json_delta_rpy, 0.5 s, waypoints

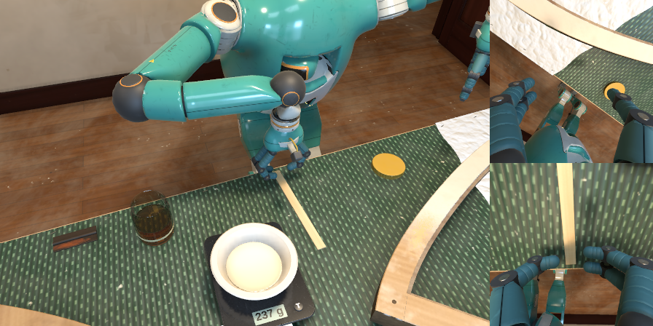R 411 -168 34, 1 0 -100, 8 -100 0, 32, tips 0 -25 129, 12 24 131, -12 24 130. L 398 297 194, -1 0 -100, 64 -76 -1, 110, tips 0 64 145, 12 -63 147, -12 -62 147. Camera 1010 -420 713, -68 19 -71, 27 96 -1

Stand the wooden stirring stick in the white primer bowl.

{"right": {"position": {"x": -4.0, "y": 1.3, "z": -15.1}, "rotation": {"roll": 0.0, "pitch": 0.0, "yaw": -0.5}, "thumb": {"thumb_x": 0.0, "thumb_y": -0.1, "thumb_z": 0.0}, "index": {"index_x": 0.0, "index_y": 0.0, "index_z": -0.2}, "middle": {"middle_x": 0.0, "middle_y": -0.3, "middle_z": 0.2}}, "left": {"position": {"x": 0.0, "y": 0.1, "z": 0.0}, "thumb": {"thumb_x": 0.0, "thumb_y": -0.1, "thumb_z": 0.0}, "index": {"index_x": 0.0, "index_y": -0.3, "index_z": -0.1}, "middle": {"middle_x": 0.0, "middle_y": -0.3, "middle_z": -0.1}}}
